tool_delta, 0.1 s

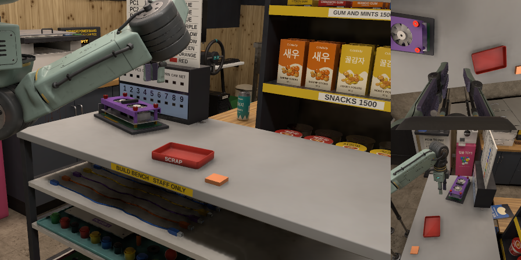R -104 199 1193, 0 100 0, 72 0 -69, 30. Base. Camera 400, 1 29 96, 100 -4 0

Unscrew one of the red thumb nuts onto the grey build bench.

R511440502501501500500 B500500500
